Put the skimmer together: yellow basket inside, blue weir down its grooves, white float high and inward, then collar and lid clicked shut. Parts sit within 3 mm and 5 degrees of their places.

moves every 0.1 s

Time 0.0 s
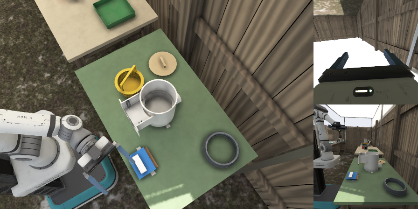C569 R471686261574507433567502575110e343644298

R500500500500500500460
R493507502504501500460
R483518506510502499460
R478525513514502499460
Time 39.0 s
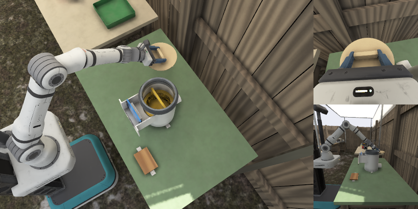C569 R506751419577553536543500410070e407667344

R496456470500497500500
R496461465501497500500
R496467460500497500500
R497477459500498500500
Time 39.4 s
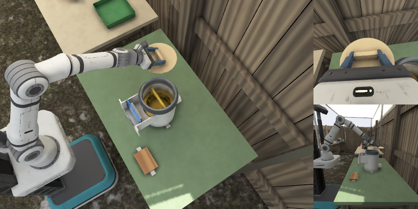C569 R504734404575553540547501412070e398656330

R498486462500498500500
R499494470
R499497476
R499499480500499500500
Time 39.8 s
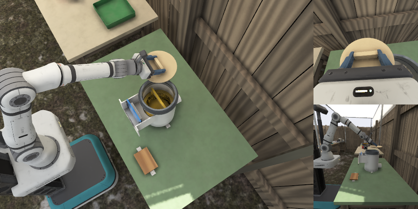C569 R504730390574553542549501413070e394651321

R500500482
R500501482
R500501482
R500500481
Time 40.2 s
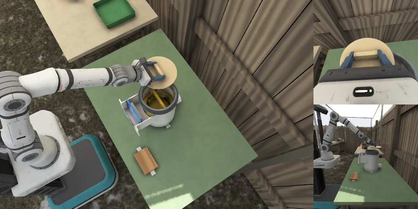C569 R503730383573553543550501413070e393650318

R500501480500499500500
R500501477
R500500474500499499500
R500502468500498500500
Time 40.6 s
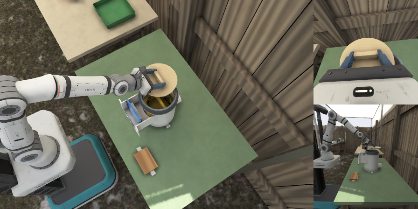C569 R503731373573553544551500414070e391649313

R500505465500498500500
R499511473
R498514486
R500510495500500500500
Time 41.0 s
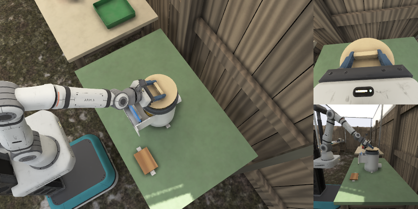C569 R503735362572553545553500415070e392648310

R500504498
hold
hold
R503489497
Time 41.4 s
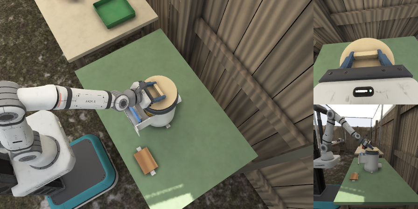C569 R503736361572553545553500415070e392649310

R507481491
R516483479
R527491468
R533496461
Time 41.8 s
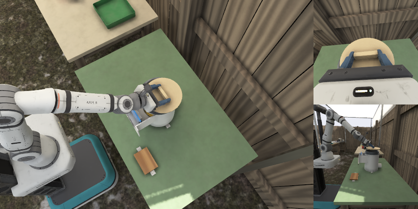C569 R510731353572553545553500415070e393649307

R533496459
R531498459500500500500
R532503460
R532513464
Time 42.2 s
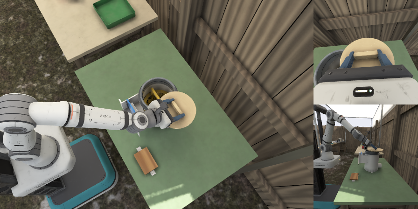C569 R524731335571553546554501416070e403652302

R531523469500501500500
R527533477
R522541484500500500500
R516546491
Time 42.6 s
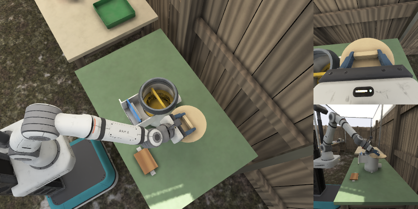C569 R536744325571553545553501415070e418661298

R512549496
R510550499
R509550501500500501500
R508550501
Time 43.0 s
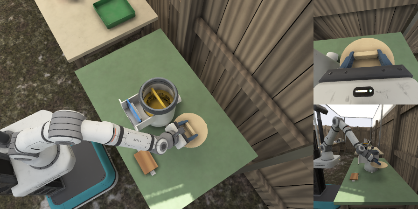C569 R542767324571554545553501415070e431673298

R508550501
R508550501
R508548501
R506541501
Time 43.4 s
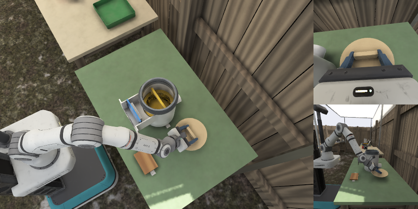C569 R546789324571554545553501415070e443687298

R503533500
R501523500
R500515500
R499507500
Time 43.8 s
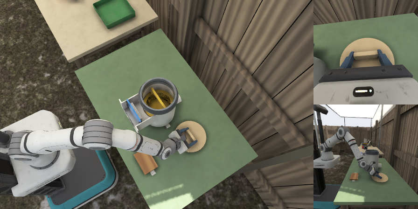C569 R547800324571554545553501415070e448695298

R499503500
R499502500500500502500
hold
hold
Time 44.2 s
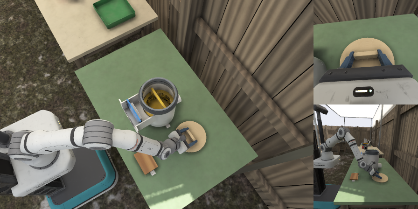C569 R547800324572553545553500415070e448696298

R499502500500500502520
R499501500
hold
R500499500
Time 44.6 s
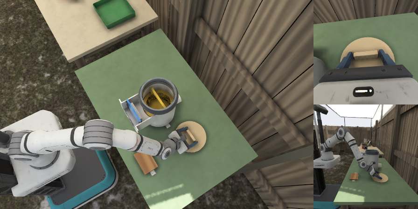C569 R547800324571554545553501415087e448696298

R499496500
R498492499500500500500
R496483498500500499500
R494471497499500499500
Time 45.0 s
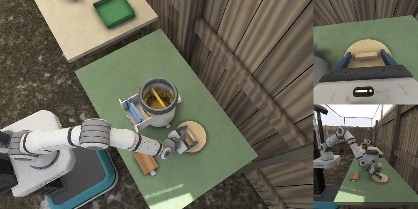C569 R546797324571554545553501415090e447692298

R492459496496502500500
R490452496492506500500
R488450496488509501500
R487451497485510502500
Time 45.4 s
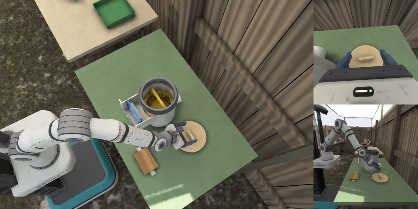C569 R541775322575560530545489411090e434676301

R486451496486510503500
R485450497487510504500
R485449497488510505500
R485450498490510505500
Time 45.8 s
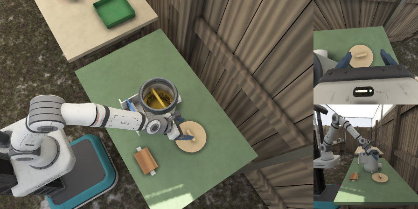C569 R534753321573568507532474409090e418661306

R484451501491510507500
R482454507492510510500
R479464517494507514500
R478475525496504517500
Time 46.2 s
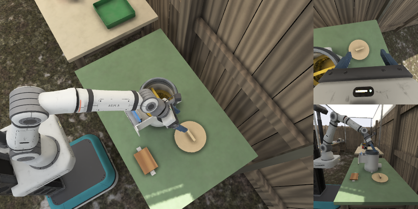C569 R526735325561579491526470408090e407655309

R479486531498501518500
R480495535499499519500
R481503537500497519500
R482508538501496518500
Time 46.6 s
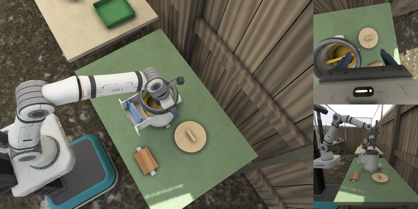C569 R518733339540591491534476409090e409657315

R483510537502495518500
R484511536502494518500
R485512535503494517500
R486511533503494516500
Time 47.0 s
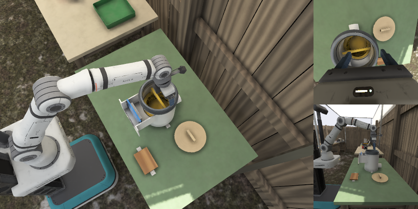C569 R510738356513599497548491413090e417664322

R488509527503494514500
R491507520503495511500
R495503511
hold
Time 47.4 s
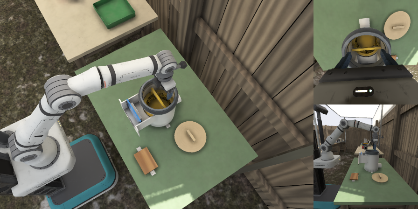C569 R507741364500600500553500415090e423670326

R500499500500500500500
hold
hold
R499515500500500500460
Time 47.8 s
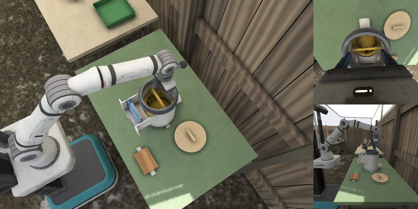C569 R507741364500600500553500416090e423670326

R499531499
R500539499
R500538499
R499533499
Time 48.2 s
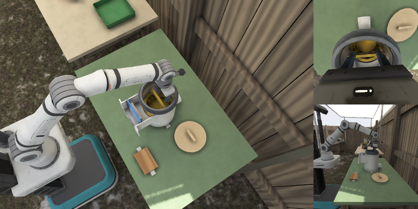C569 R507758364500600500553500415060e425673327

R498527498
R496516497
R495505497
hold
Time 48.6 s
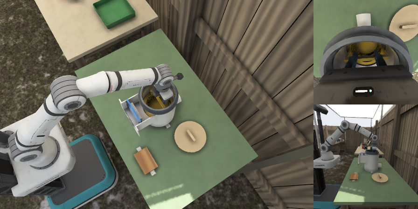C569 R505763363500600500553500415050e426673327

hold
hold
R501486501500500500540
R502472501
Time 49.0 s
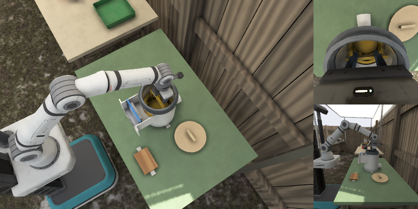C569 R506760363500600500553500415054e425673327

R502459501
R502453499500500499500
R506457489499502495500
R511466478497505490500
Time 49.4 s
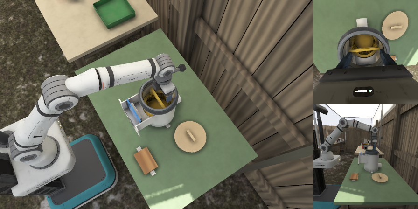C569 R508741360505600499551496414089e421668325

R516479471497507486500
R518488468497507484500
R520492465497506483500
R520493464498506483500
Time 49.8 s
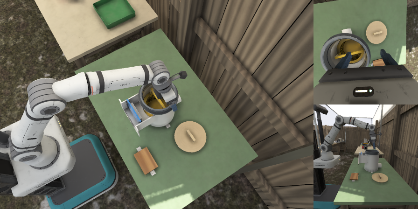C569 R515736347525597494541483410090e415662319

R520493463498505482500
R521494463498504482500
R522498463499503482500
R524504464500502482500
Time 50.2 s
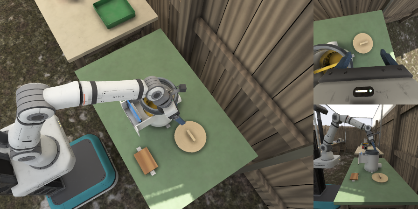C569 R524734331549586490529472408090e410657313

R524513467502499482500
R523522472503496482500
R520534481505493485500
R516544491508490489500
